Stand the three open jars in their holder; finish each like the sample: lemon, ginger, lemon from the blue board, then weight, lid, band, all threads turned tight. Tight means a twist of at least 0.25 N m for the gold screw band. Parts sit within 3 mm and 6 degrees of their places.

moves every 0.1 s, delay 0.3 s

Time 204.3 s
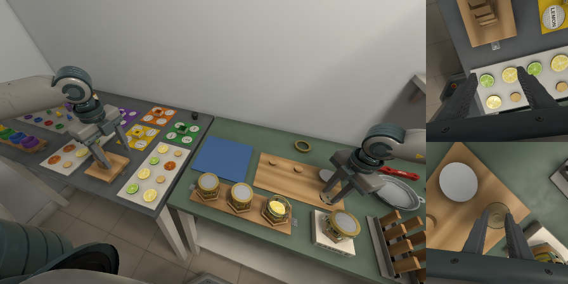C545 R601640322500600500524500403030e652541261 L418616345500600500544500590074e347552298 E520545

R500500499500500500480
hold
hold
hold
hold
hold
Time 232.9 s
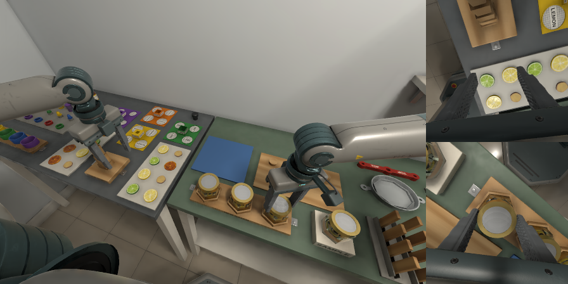C545 R550629308500600499401500488069e630538290 L418616345500600500544500590074e348552298 E520545

hold
hold
hold
R501499499500501500511
R501498498
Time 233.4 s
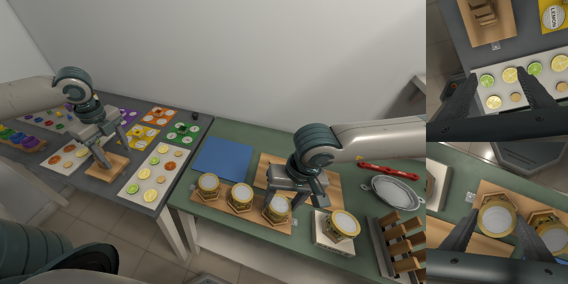C545 R550629308500600500401500513069e631539290 L418616345500600500544500590074e348552298 E520545

R502488497e499489498
R504476495
R513462488
R522452480500500500540
R531447473500500500540
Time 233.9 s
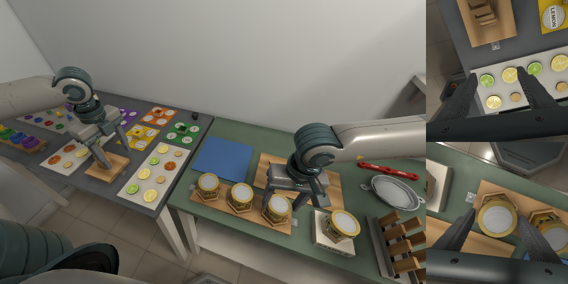C545 R551628308500600500401500514079e631538290 L418616345500600500544500590074e348552298 E520545

R535446469500500500520e531467450
R535452469e529471449
R532460471
R526473476
R521485481
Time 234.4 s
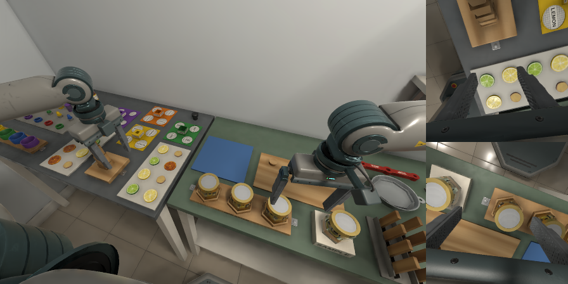C545 R559610301500600500401500514128e639526277 L418616345500600500544500590074e348552298 E520545

R513493488
hold
hold
hold
hold
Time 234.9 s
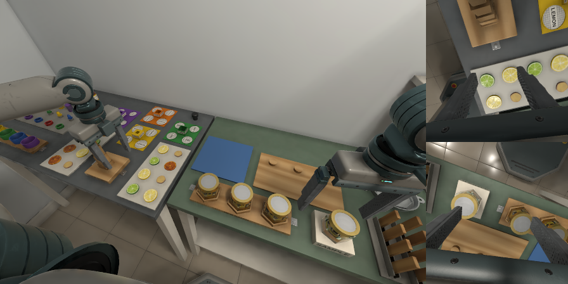C545 R569599292500600500401500514128e648521261 L418616345500600500544500590074e348552298 E520545

hold
hold
hold
hold
hold
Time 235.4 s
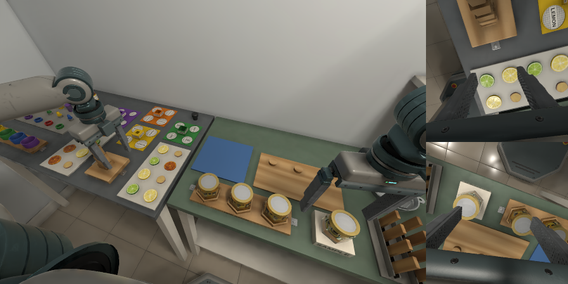C545 R570599292500600500401500514128e648521261 L418616345500600500544500590074e348552298 E520545

hold
hold
hold
hold
hold
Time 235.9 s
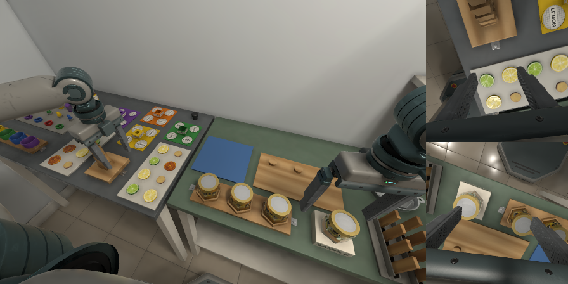C545 R570599292500600500401500514128e648521261 L418616345500600500544500590074e348552298 E520545

done
